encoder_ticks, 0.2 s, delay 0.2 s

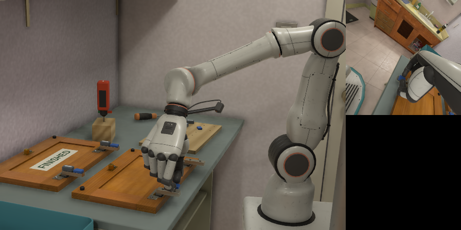R joints -7 -17 131 17 68 -106, 390 153 850, -2 -8 -100, 24 97 -8, 3, tips 24 47 154, 26 81 157, 9 63 91, -14 60 81, -31 59 74. Torso joints 317. Camera 274 1383 1391, 10 -96 -26, -99 -11 3
1971,1860,3543,2246,2825,843,3,24,47,154,26,81,157,9,63,91,-14,60,81,-31,59,74,317

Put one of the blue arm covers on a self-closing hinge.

1970,1862,3546,2249,2822,841,0,25,52,153,26,76,155,9,63,92,-15,60,81,-30,59,74,317
